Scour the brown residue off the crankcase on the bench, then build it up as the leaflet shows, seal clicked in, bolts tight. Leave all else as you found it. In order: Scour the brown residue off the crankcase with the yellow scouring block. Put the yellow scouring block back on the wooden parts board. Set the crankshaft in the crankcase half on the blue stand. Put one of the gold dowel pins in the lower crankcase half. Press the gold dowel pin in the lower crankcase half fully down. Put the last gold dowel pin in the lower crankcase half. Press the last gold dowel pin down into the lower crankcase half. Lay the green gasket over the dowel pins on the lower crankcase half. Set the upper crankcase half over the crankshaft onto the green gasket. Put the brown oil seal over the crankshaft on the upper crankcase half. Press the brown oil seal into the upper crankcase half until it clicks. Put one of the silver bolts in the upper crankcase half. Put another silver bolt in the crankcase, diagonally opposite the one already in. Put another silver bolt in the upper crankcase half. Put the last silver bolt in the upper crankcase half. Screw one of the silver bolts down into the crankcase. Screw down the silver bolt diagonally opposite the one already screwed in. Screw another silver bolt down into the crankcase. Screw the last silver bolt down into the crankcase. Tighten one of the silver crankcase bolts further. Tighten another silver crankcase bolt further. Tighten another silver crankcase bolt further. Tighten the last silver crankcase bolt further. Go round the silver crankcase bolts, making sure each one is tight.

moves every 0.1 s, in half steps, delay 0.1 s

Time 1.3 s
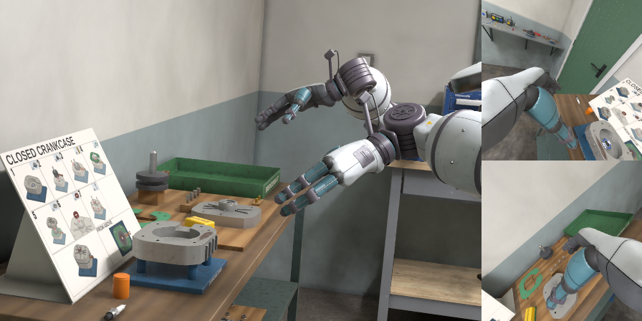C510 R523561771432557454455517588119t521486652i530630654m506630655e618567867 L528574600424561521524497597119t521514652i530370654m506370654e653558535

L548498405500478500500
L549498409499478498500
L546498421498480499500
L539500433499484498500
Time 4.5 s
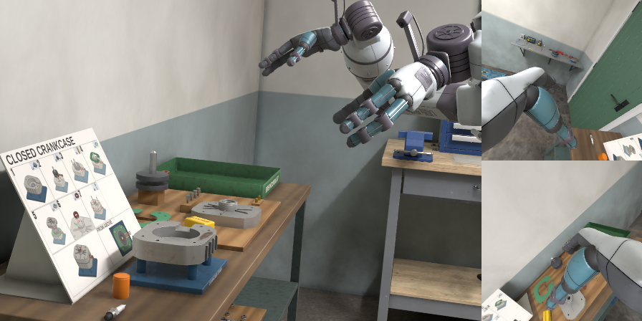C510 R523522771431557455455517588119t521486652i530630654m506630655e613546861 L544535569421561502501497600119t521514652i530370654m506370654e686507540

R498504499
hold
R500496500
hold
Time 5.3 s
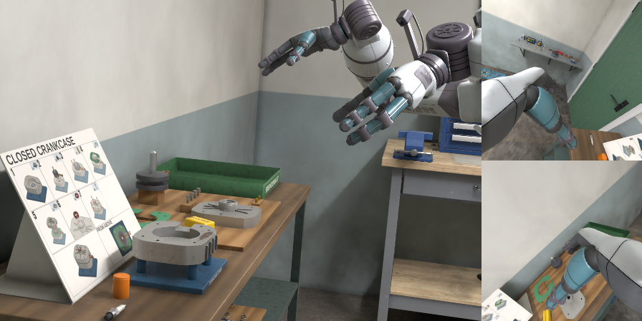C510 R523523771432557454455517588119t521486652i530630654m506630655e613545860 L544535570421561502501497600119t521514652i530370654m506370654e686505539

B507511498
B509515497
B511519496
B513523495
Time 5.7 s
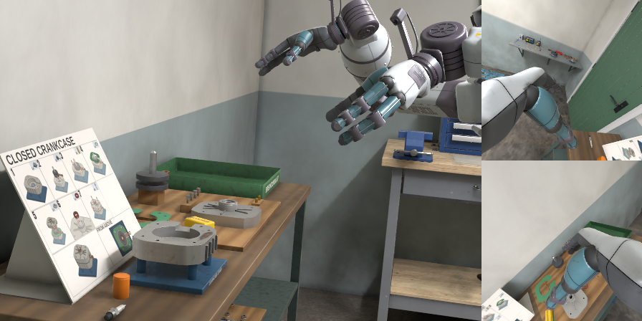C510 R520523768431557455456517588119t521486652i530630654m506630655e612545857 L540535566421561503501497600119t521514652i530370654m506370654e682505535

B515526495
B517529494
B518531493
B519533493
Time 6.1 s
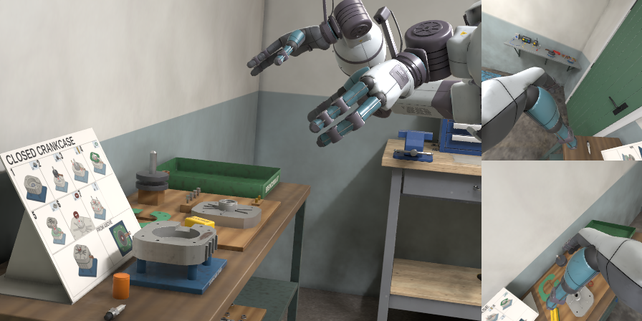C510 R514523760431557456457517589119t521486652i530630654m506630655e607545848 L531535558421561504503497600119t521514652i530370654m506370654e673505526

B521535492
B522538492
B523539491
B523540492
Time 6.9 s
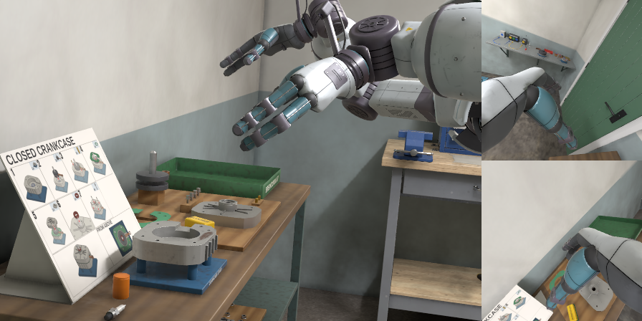C510 R495523739429557459462517591119t521486652i530630654m506630655e593545823 L502535537421561508508497600119t521514652i530370654m506370654e643505498

B524540492
B523539491
B522538491
B521536492
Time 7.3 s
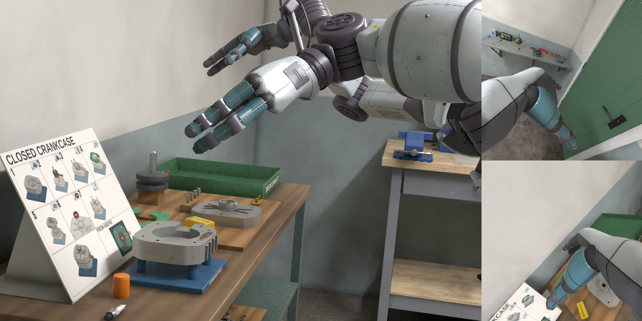C510 R485523728428557461464517592119t521486652i530630654m506630655e584545810 L487535526421561510510497599119t521514652i530370654m506370654e627505484

B520534493
B519532494
B517530494
B515526494
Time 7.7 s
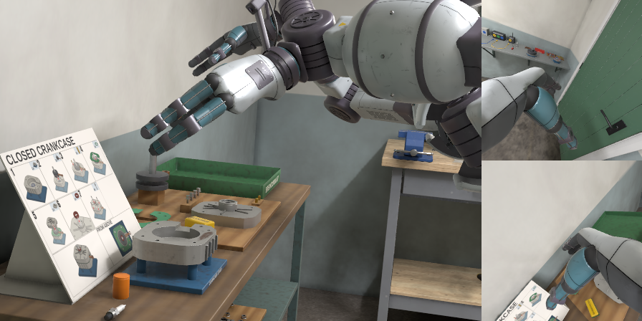C510 R476523719427557463466517592119t521486652i530630654m506630655e577545799 L474535517421561512512497599119t521514652i530370654m506370654e613505472

B513523495
B511520496
B509516497
B507512497
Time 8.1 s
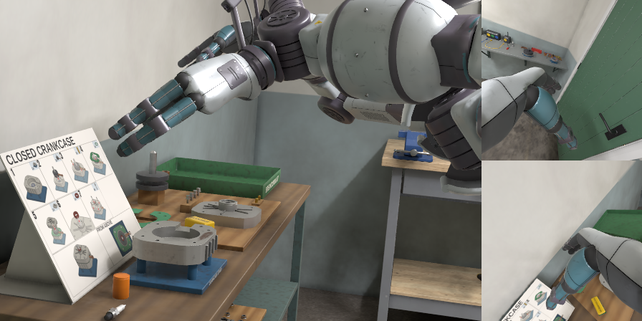C510 R470523714427557464467517593119t521486652i530630654m506630655e572545792 L465535511422561513513497599119t521514652i530370654m506370654e603505464

B505508498
B503505499
hold
hold
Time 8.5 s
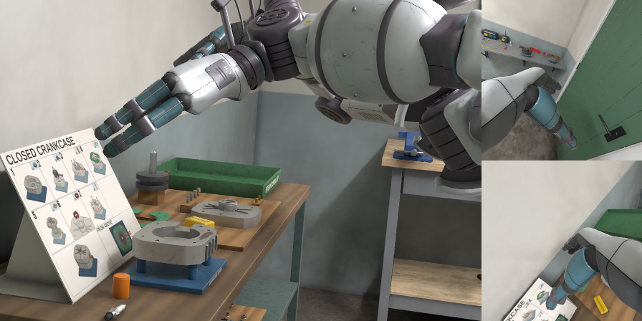C510 R468523712426557464468517593119t521486652i530630654m506630655e570545789 L462535510422561513514497599119t521514652i530370654m506370654e599505461

hold
E498509
E491532
E483560
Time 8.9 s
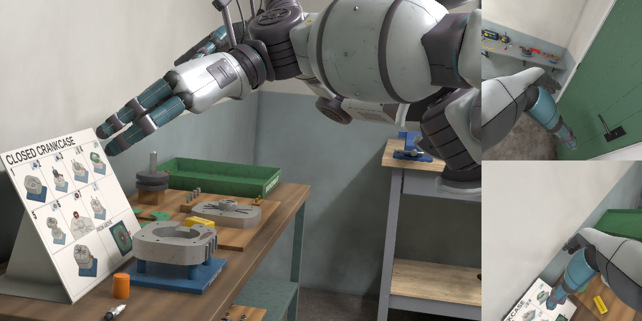C510 R469523712426557464467517593119t521486652i530630654m506630655e570545789 L463535510422561513514497599119t521514652i530370654m506370654e599505461

E478580
E479579
E485556
hold
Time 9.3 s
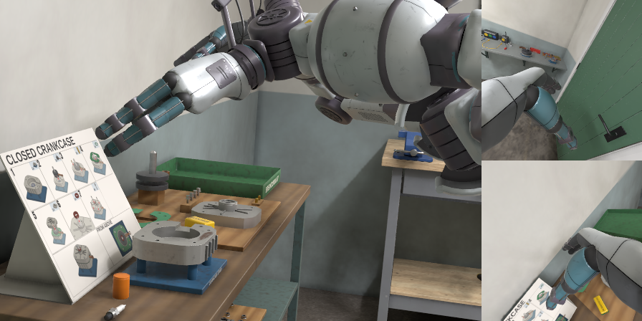C510 R468523712426557464467517593119t521486652i530630654m506630655e570545789 L463535510422561513514497599119t521514652i530370654m506370654e599505461

hold
hold
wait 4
R499502498
R499504494497498499500
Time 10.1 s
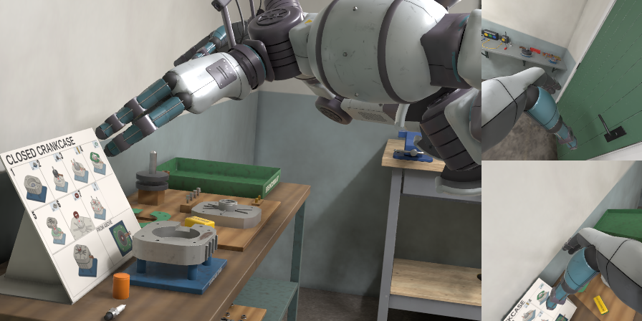C510 R468523712426557464467517593119t521486652i530630654m506630655e570545789 L463535510422561513514497599119t521514652i530370654m506370654e599505461

R498508488494496497500e501500502
R498512480491494496500e504496503
R499518473486490496500e508496502
R499522466483488494500e505500502
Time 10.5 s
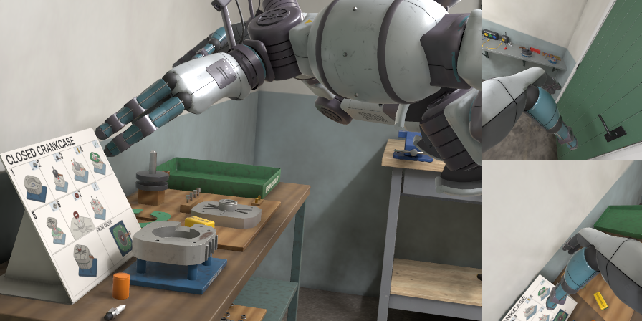C510 R468524709428557460466521592119t521486652i530630654m506630655e570545789 L463535510422561513514497599119t521514652i530370654m506370654e599505461

R501528461479488491500e506500503
R501526453474486490500e505496502
R503528448470486487500e510494506
R507530443464484486500e512498505
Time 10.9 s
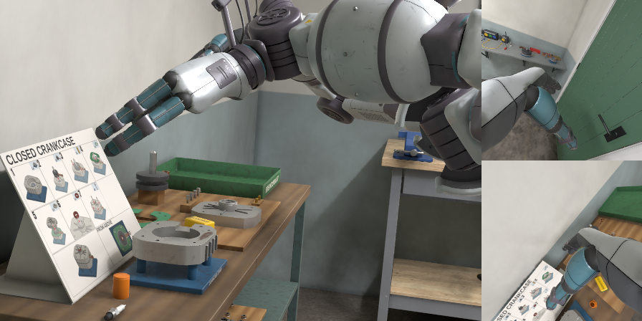C510 R468529701435554446460536584119t521486652i530630654m506630655e571545789 L463535510422561513514497599119t521514652i530370654m506370654e599505461

R511530439461486483500e513496507
R515528437455486481500e515498506
R520522434451488477500e516496507
R522516433445488476500e518498508
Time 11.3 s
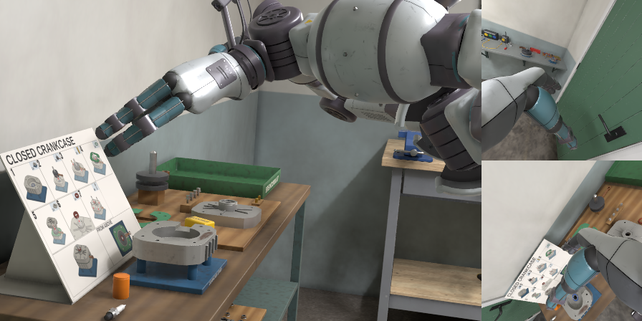C510 R471535687447543427458561567119t521486652i530630654m506630655e573544790 L463535510422561513514497599119t521514652i530370654m506370654e599505461

R525510433441492473500e518498508
R525500438439494468500e515498506
R523492443434498464500e517496506
R517482449430502461500e518498508
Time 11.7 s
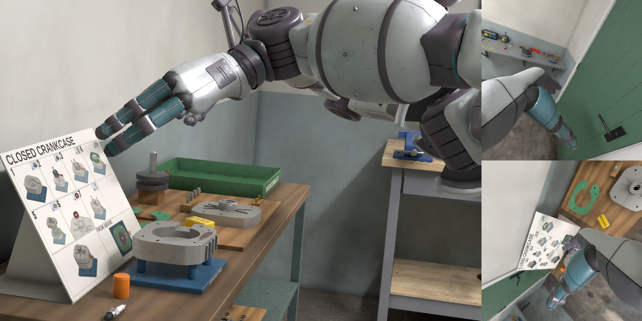C510 R476536673457519412469588535119t521486652i530630654m506630654e576544791 L463535510422561513514497599119t521514652i530370654m506370654e599505461

R512474459429506459500e517496506
R505466468427508456500e518496508
R499460478426512454500e521494509
R492458486425516452500e516494505
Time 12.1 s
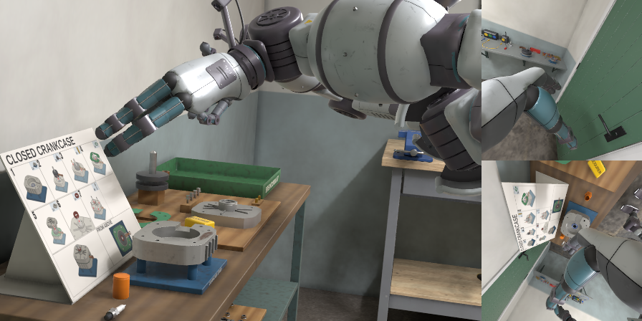C510 R478529664454487412496599488119t521486652i530630654m506630654e579542792 L463535510422561513514497599119t521514652i530370654m506370654e599505461

R485456494425518452500e517494506
R479456500425518452500e515492506
R476462506428520453500e511490503
R474470510432522453500e508488502
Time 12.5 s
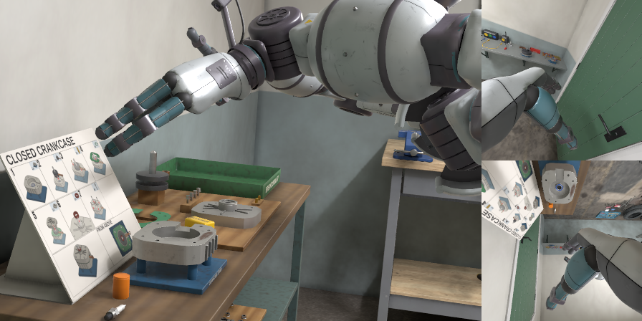C510 R475520663436464432522576439119t521486652i530630654m506630654e582541794 L463535510422561513514497599119t521514652i530370654m506370654e599505461

R471480514437524453500e505484502
R471492518441528453500
R470510524449530453500
R473524529453532453500e506482503
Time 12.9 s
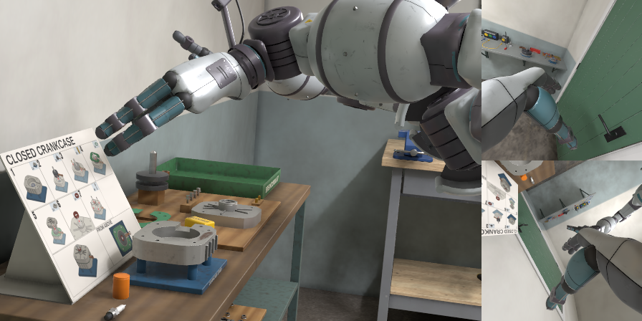C510 R468515667414465462527532409119t521486652i530630654m506630654e583537794 L463535510422561513514497599119t521514652i530370654m506370654e599505461

R476540534458534453500
R479558539463536450500
R485568543468536451500
R492578543473536451500
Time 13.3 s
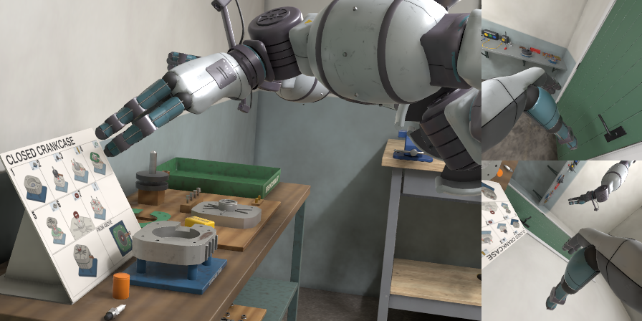C510 R462524675401490492508496400119t521486652i530630654m506630654e584533794 L463535510422561513514497599119t521514652i530370654m506370654e599505461

R502586545478536453500
R511588544483536452500
R520588544486534455500e504482500
R526586543489532456500e504478500
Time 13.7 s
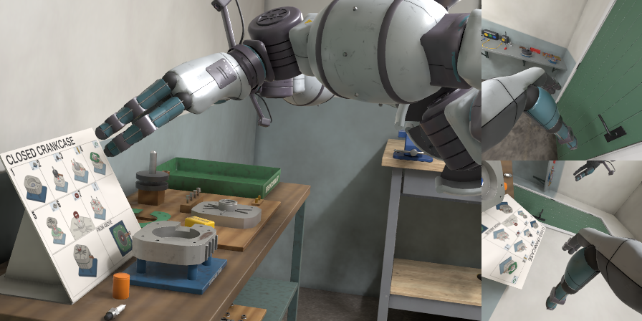C510 R462542685404523516479481404119t521486652i530630654m506630654e585530795 L463535510422561513514497599119t521514652i530370654m506370654e599505461

R532584541491532459500e502482499
R538578539495530462500e502484499
R540570535497526465500e501484497
R540558530499522469500
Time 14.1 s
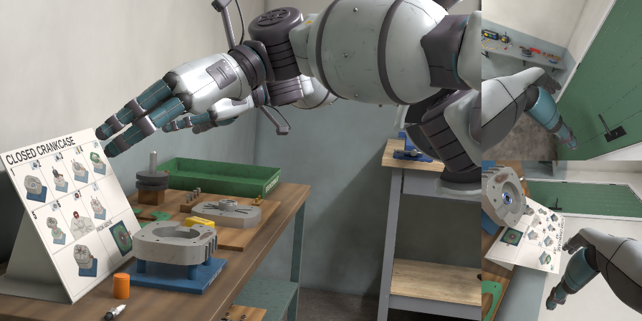C510 R469561694420550533454484413119t521486652i530630654m506630654e586527795 L463535510422561513514497599119t521514652i530370654m506370654e599505461

R539558529500520470500
R536544523500518475500
R531536519500516479500e497490499
R525528516501512486500e497488499
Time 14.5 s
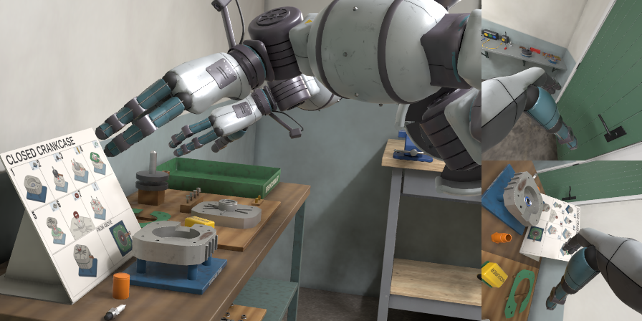C510 R478573701437565543440494420119t521486652i530630654m506630654e587525795 L463535510422561513514497599119t521514652i530370654m506370654e599505461

R518518511501508490500
R512510505501504493500
R504504503
hold
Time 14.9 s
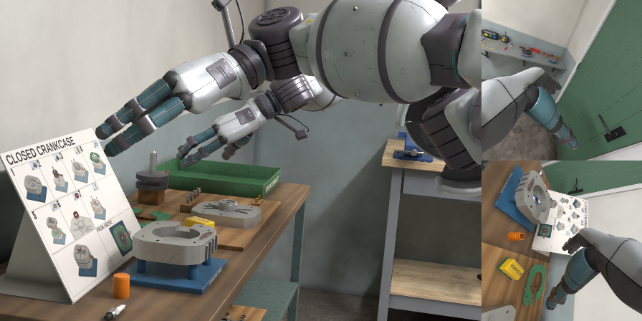C510 R483577703445569547435499424119t521486652i530630654m506630654e588524795 L463535510422561513514497599119t521514652i530370654m506370654e599505461

hold
hold
R502522499t500503501i500497501m500497500
R502546499t500506501i500494501m500493500
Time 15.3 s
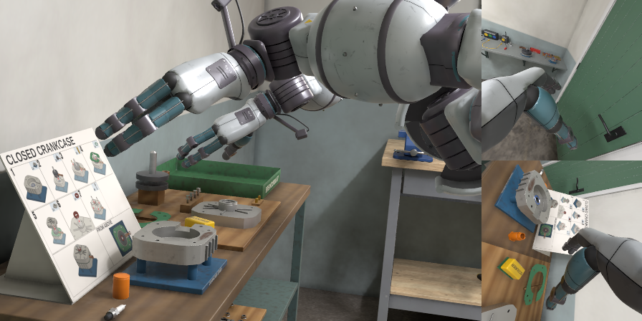C510 R482578703445569547435500424119t521486652i530630654m506630654e588524795 L463535510422561513514497599119t521514652i530370654m506370654e599505461

R500568500t500509501i500491501m500490500
R498570501t500510501i500490500m500489500e490526499
R500562500t500511500i500490500m500489500
R502542499502500499500t500511500i500490500m500489500
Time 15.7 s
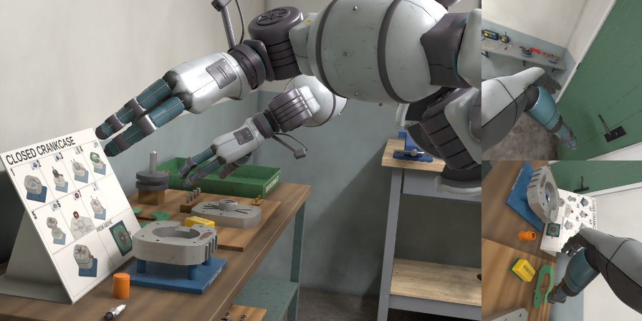C510 R483591704445569547435500424101t522497653i530618655m506619654e586529795 L463535510422561513514497599119t521514652i530370654m506370654e599504461

R502524499t500501500i500501500m500499500
Rt500510500i500492500m500496500
Rt500501500i500499500m500498500
R500500500t500503500i500497500m500495500
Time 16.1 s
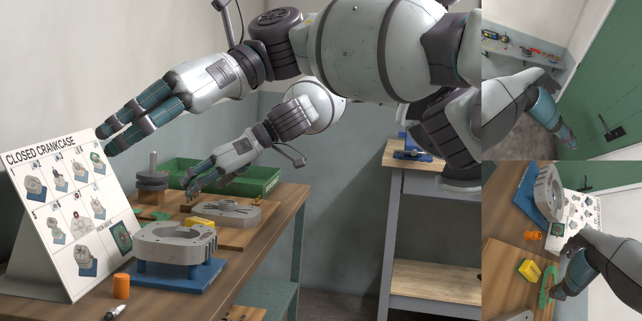C510 R483595703446569548435501424085t522506654i530610655m506612654e585532794 L463535510422561513514497599119t521514652i530370654m506370654e599504461

Rt500501500i500499500m500499500
R503512501t500514500i500491500m500496500
R507532501498500501500t500501500i500499500m500497500
R511552503t500501500i500498500m500494500
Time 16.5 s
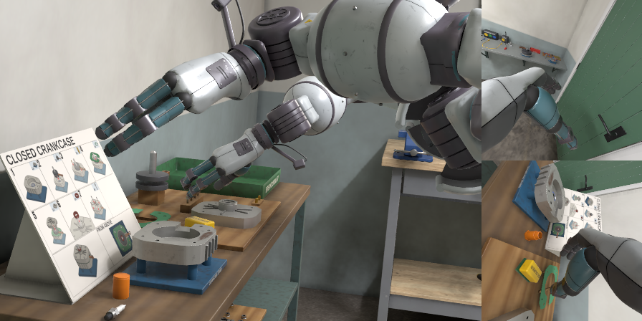C510 R483596703446569548435501424073t522514654i530605655m506608654e585532794 L463535510422561513514497599119t521514652i530370654m506370654e599504461

R511564508498502501500t500500499i500497500m500492500
R504564511t500504500i500492500m500495500e504530503
R493556516t500503500i500491500m500495500e501518502
R481542520t500504500i500496500m500496500
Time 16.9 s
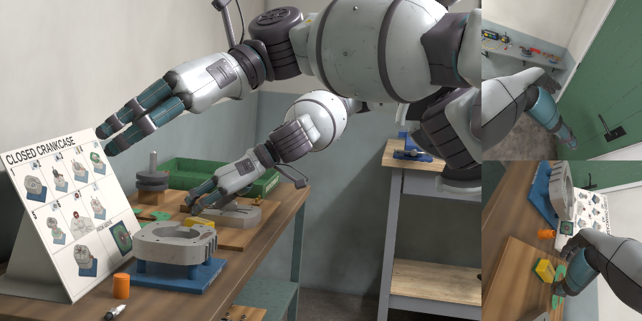C510 R484609705446570547434500425066t522514653i530601655m506601655e586538795 L463535510422561513514497599119t521514652i530370654m506370654e599504461

R474530524i500497500
R480522518t500504500
R490510510t500511499i500491499m500496499
Rt501524496i500484497m500491498
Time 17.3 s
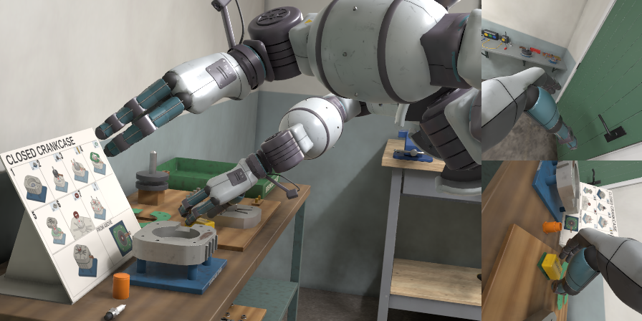C510 R480614709446570547434500425058t522518653i530596655m506597655e586541795 L463535510422561513514497599119t521514652i530370654m506370654e599505461

Rt500499500i500502500m500501500
Rm500503501
Rt499486502i500511501
Ri500503500
